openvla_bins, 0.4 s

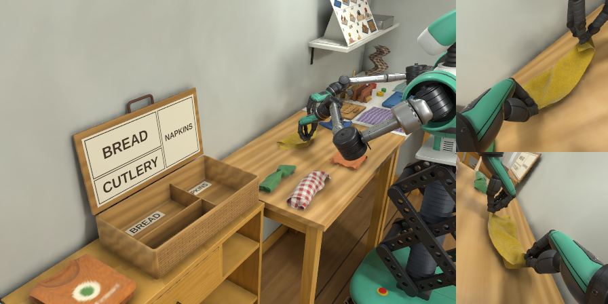R 416 -176 2128, -30 88 35, -89 -14 -43, 0, tips 16 44 124, 24 49 125, 4 50 127, -13 47 122, -28 49 109. L 359 -67 1969, -1 88 48, 81 29 -51, 0, tips 15 -40 125, 17 -49 125, 4 -48 126, -13 -47 122, -28 -49 109. Base. Camera 1712, 0 -89 -46

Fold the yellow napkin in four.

128 128 128 128 128 128 0 128 128 128 128 128 128 128 128 128 128 128 128 128 128 128 127 124 126 128 130 129 0 128 128 128 128 128 128 128 128 128 128 128 128 128 128 128 128 128 128
